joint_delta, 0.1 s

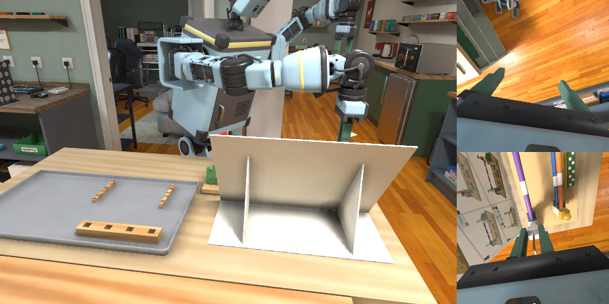R joints 106 16 -76 49 80 -99 -4, 640 -180 1048, 0 0 -100, -58 81 0, 22. L joints 19 119 18 109 124 -97 26, 347 430 1230, 0 0 -100, 0 100 0, 110. Torso joints 473. Base. Camera 918 -953 1339, -62 68 -40, 73 68 1

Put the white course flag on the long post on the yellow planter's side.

R491503500505497507501478 B500500500
